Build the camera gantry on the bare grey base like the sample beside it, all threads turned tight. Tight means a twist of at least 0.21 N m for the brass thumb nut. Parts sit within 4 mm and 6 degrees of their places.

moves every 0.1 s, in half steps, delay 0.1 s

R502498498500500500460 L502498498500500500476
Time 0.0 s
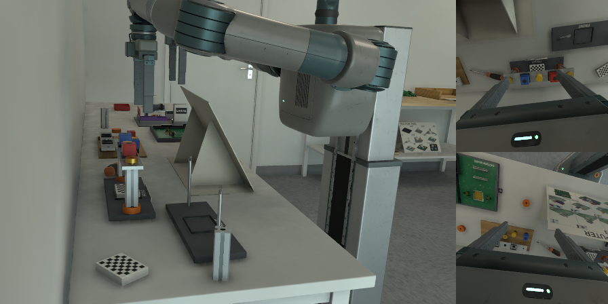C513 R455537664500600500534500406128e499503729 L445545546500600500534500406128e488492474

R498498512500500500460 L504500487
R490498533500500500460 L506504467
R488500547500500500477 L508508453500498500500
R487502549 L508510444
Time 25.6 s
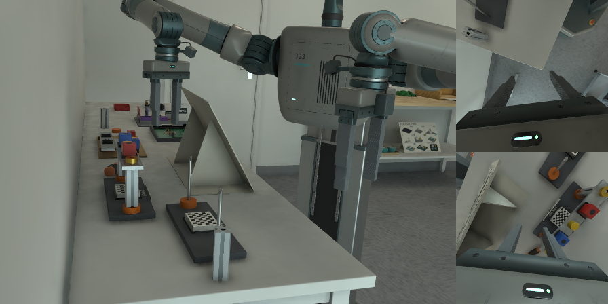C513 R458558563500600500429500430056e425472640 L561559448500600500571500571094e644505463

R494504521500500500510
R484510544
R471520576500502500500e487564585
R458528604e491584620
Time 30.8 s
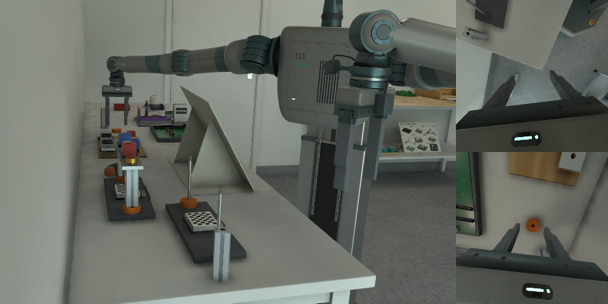C513 R379597753500600500405500469066e457522718 L561559448500600500571500571094e643505463

R501532492
R499540492
R499536494
R501522496
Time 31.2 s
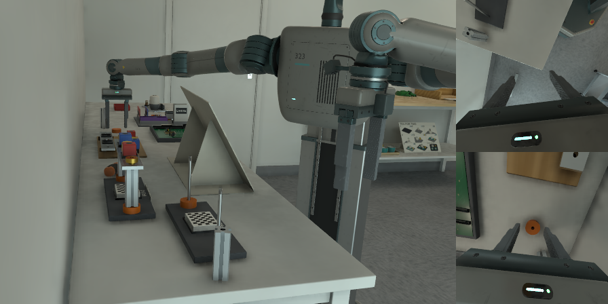C513 R379601753500600500405500469066e456524717 L561559448500600500571500571094e643505463

hold
R504502501
R504500501500500500460
R504498501500500500460
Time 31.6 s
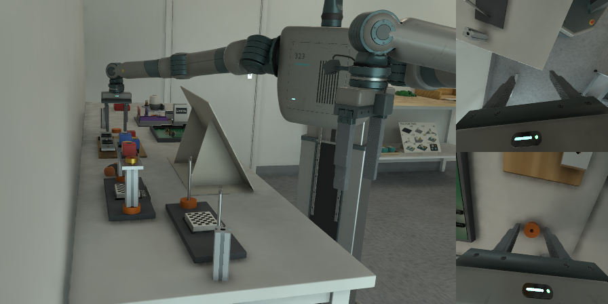C513 R379604752500600500405500469066e456525717 L561559448500600500571500571094e643505463

R502498500500500500460
R502496500500500500490
R502494500500500500490
R504482501500500500490
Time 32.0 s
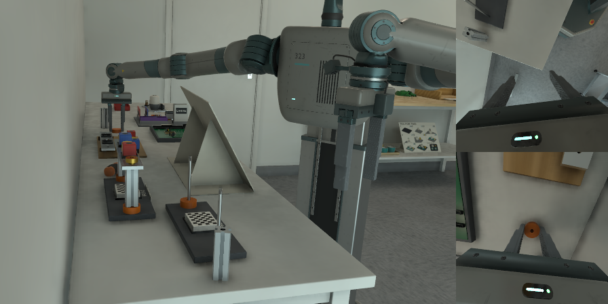C513 R379604752500600500405500469040e456525716 L561559448500600500571500571094e643505463

R505466497
R511440484e526486527
R516420466e546484540
R527416440
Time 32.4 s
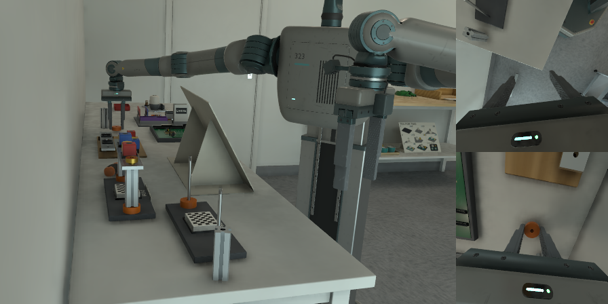C513 R379600752500600500405500469040e457524718 L560559448500600500571500571094e643505463

R539424417
R549440393
R556456376e566506542
R560468366e557512532
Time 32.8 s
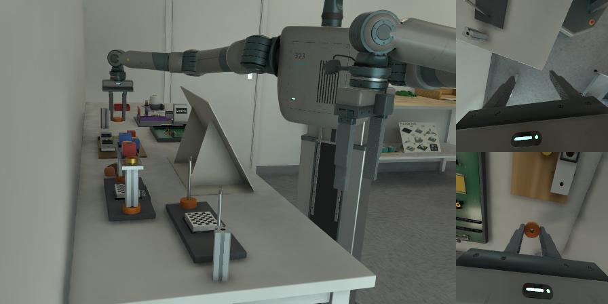C513 R384589740499600501405500469040e468522727 L561559448500600500571500571094e644505463

R561474360e543518522
R563478359e534514516
R563480357e525514510
R562480356e513502506
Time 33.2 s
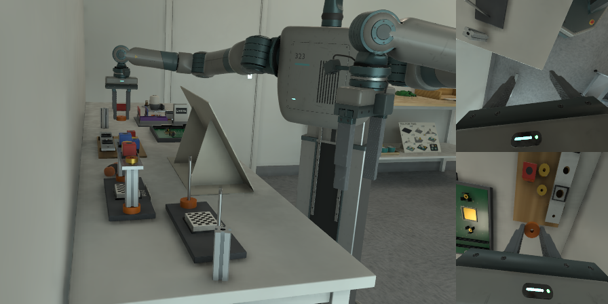C513 R392584719499600502405500469040e477524731 L561559448500600500571500571094e643505463

R562480356e503482505
R563480357
R564482355
R564482355496500497500e472488487
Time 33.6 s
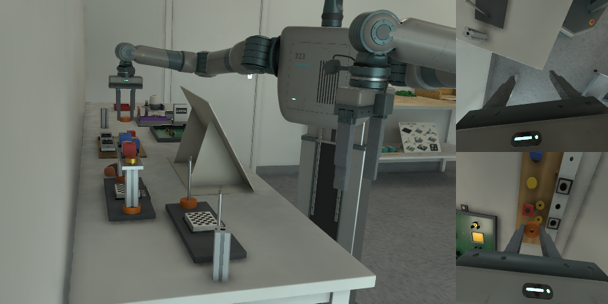C513 R402581697499600501405500469040e479523733 L561559448500600500571500571094e643505463

R562482356e463492481
R562482356e455498476
R562480356e446494470
R562480356e439490465
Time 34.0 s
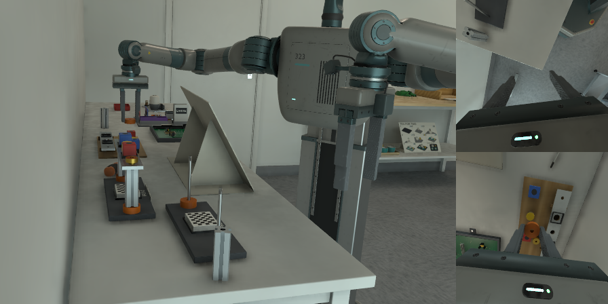C513 R411578675499600501405500470040e475521731 L561559448500600500571500571094e643505463

R562480356e427484455
R562480356e420480447
R562480356e412478436
R561480358e407474427
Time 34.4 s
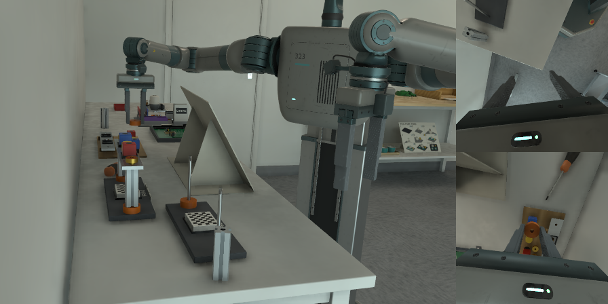C513 R420576653500600501405500470040e464519724 L561559448500600500571500571094e643505463

R561480358e403470416
R563480359e401466406
R563478359
R561478360
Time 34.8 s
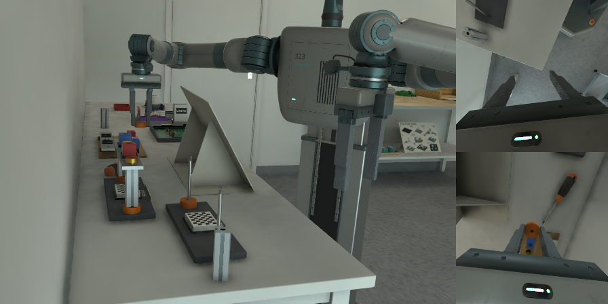C513 R429573630500600500405500470040e450514712 L561559448500600500571500571094e643505463

R561478360
R561480360
R561480360
R561480360
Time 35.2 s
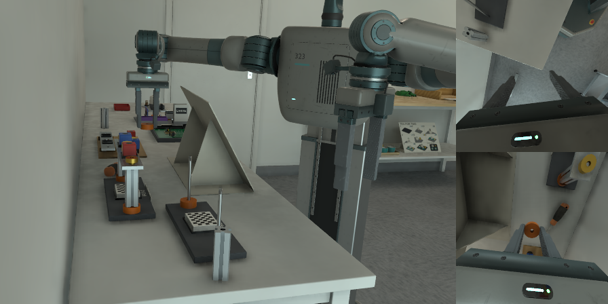C513 R438570608500600500405500470040e434507693 L561559448500600500571500571094e643505463

R563480361e437452335
R561480360
R561478360
R561478360
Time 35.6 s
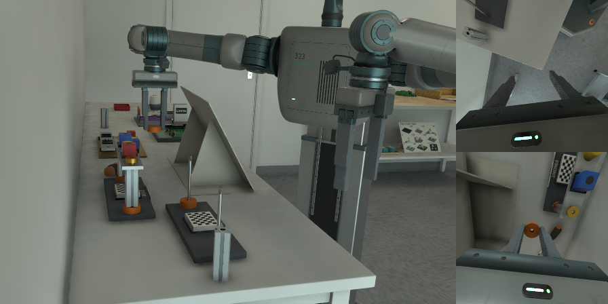C513 R448567586500600500405500470040e424500667 L561559448500600500571500571094e644505463

R561478360e483464329
R561480360e495464329
R561480360e507464331
R561480360
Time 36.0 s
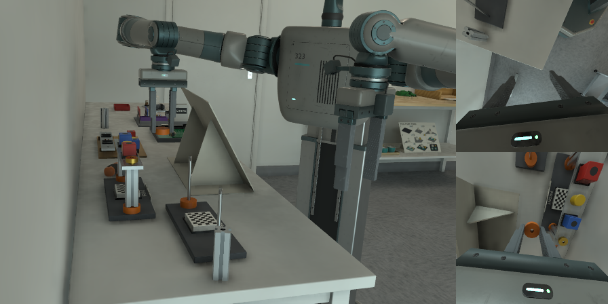C513 R457564564500600500405500470040e420494640 L561559448500600500571500571094e644505463

R561480360
R561480360
R560480362
R560480362e550482354
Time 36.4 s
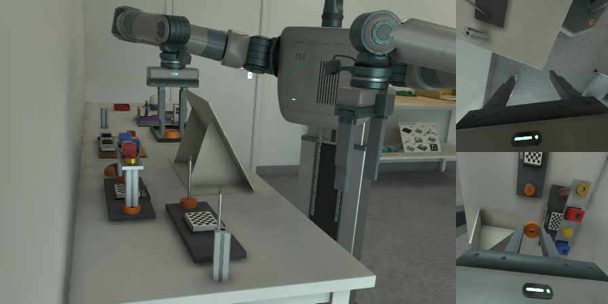C513 R466561541500600501405500470040e423489615 L561559448500600500571500571094e644505463

R559478360
R559478360
R559478362
R559480362
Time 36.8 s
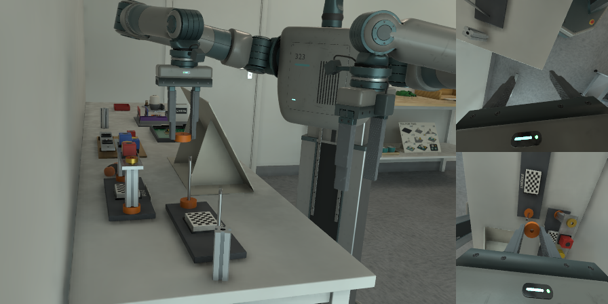C513 R475558519500600501405501470040e432487592 L561559448500600500571500571094e644505463

R559480362
R559480362
R559480362
R556482364
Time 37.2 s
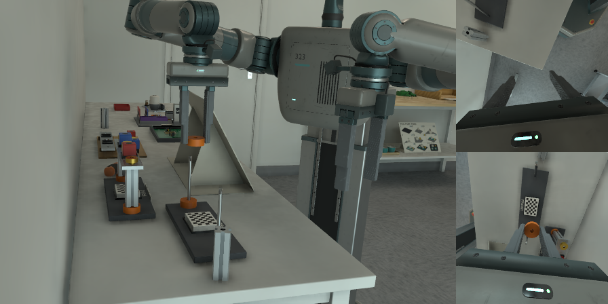C513 R485555497501600501405501470040e444486572 L561559448500600500571500571094e644505463

R556486364
R553500369
R550518377
R539540403
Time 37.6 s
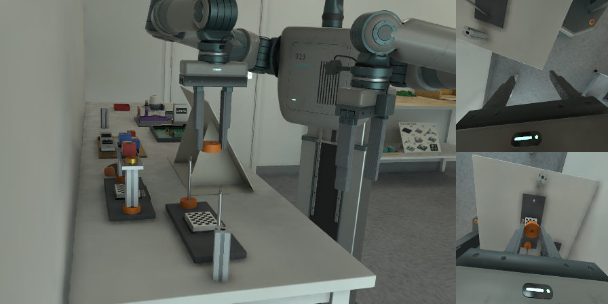C513 R494553475501600501405501469040e462487554 L561559448500600500571500571094e644505463

R525556435
R512556468
R502542488
R500524498
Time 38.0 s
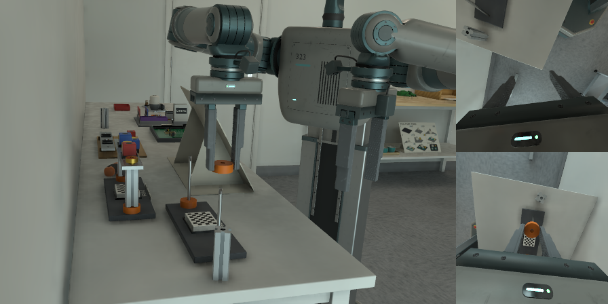C513 R499561462500600500405500470040e475493544 L561559448500600500571500571094e644505463

R500512502
hold
R499502504
hold
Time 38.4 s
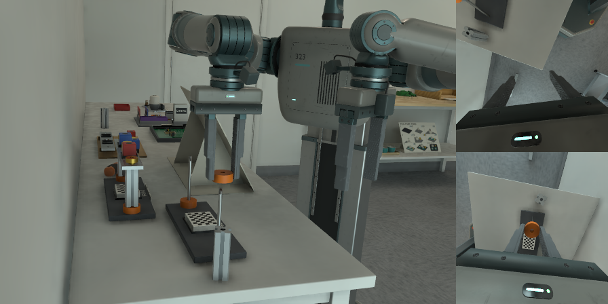C513 R500564461500600500405500469040e476495544 L561559448500600500571500571094e644505463

hold
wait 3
R499498508
hold
hold
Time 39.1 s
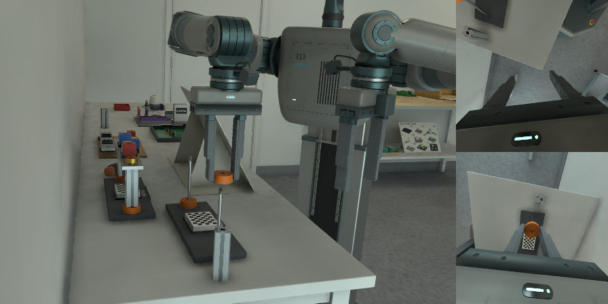C513 R500564461500600500405500469040e475495544 L561559448500600500571500571094e644505463

hold
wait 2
R499502504
R499506504
R499510504
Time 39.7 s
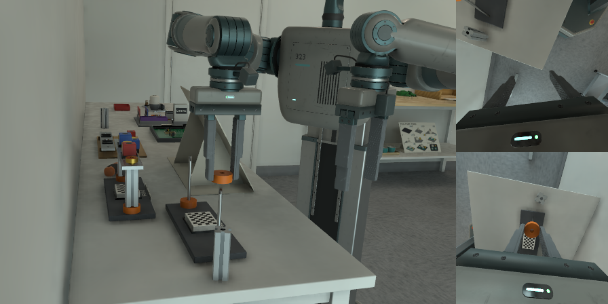C513 R499564462500600500405500469040e475495544 L561559448500600500571500571094e644505463

R499510504
R499510504
R499510504
R499510504
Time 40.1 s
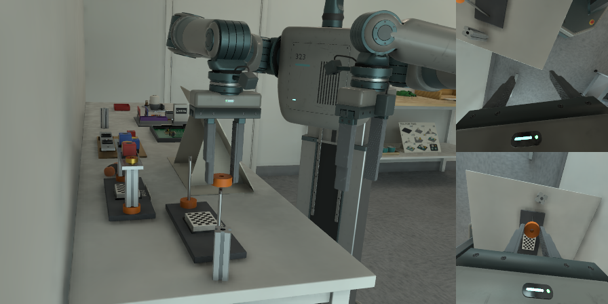C513 R499566462500600500405500469040e475496544 L561559448500600500571500571094e644505463

R499510504
R500510502
R500510502
hold
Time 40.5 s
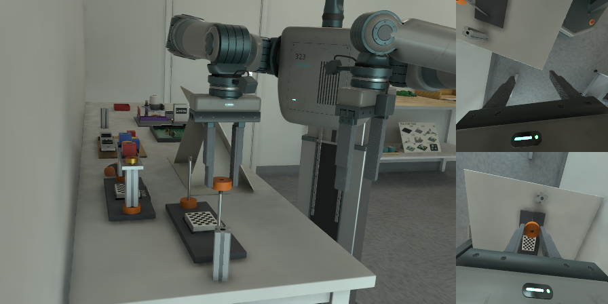C513 R499568462500600500405500469040e475497544 L561559448500600500571500571094e644505463

hold
hold
R500508502
R499504504
hold
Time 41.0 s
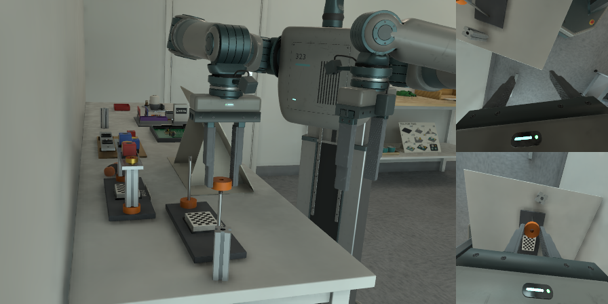C513 R499568462500600500405500470040e475497544 L561559448500600500571500571094e644505463

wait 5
R499506504
hold
hold
R500504502
R496502501
hold
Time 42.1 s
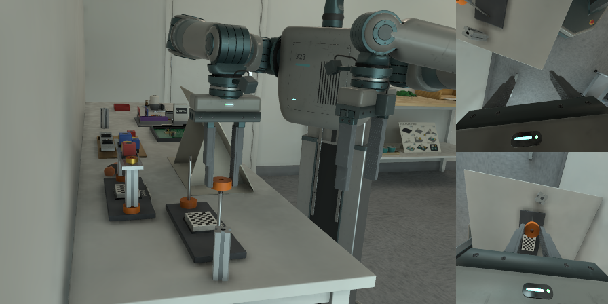C513 R499568462500600500405500469040e474497544 L561559448500600500571500571094e644505463

R498504500
R502504500
R504504501
R506504503
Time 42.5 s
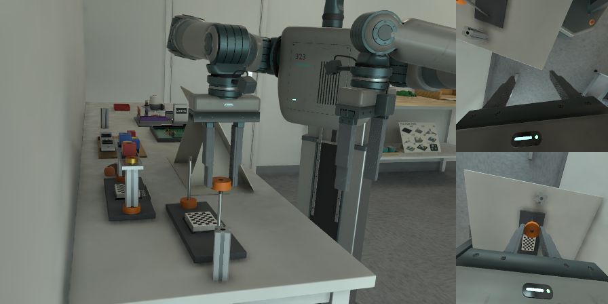C513 R499568461500600500405500470040e475497544 L561559448500600500571500571094e644505463

R505504505500498500500
R503500509
R500500512
R498502512500500500500
